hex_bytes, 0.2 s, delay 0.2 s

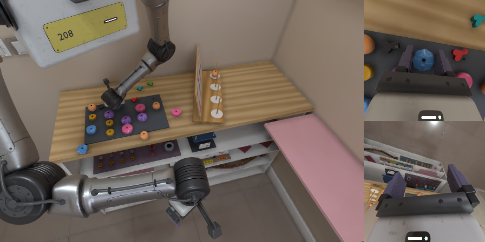R 25 598 195, 0 100 0, -73 0 -69, 94. L -347 791 808, -19 74 64, 96 0 27, 49. Base. Camera 1679, 1 76 65, 100 -1 0

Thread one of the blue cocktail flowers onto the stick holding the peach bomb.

800800800800800800000906A6F75484C7FC78E865800800800
